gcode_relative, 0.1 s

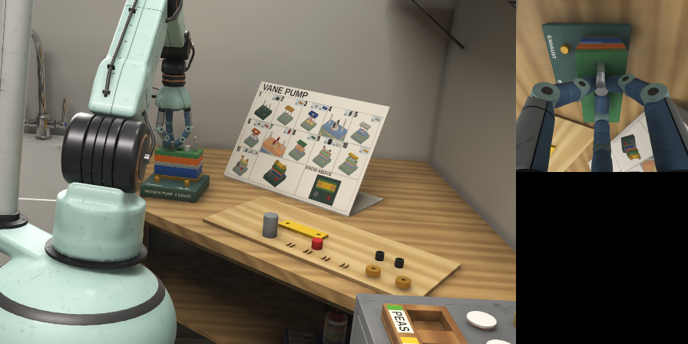R 462 350 130, 0 0 -100, 100 -2 0, 10, tips 0 -14 146, 11 6 146, -11 7 145. Base. Camera -626 -762 558, 76 57 -31, 62 -78 7

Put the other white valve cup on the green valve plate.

G91 G1 X0.0 Y0.0 Z-2.1 A0.0 B0.0 C0.0 S0.0
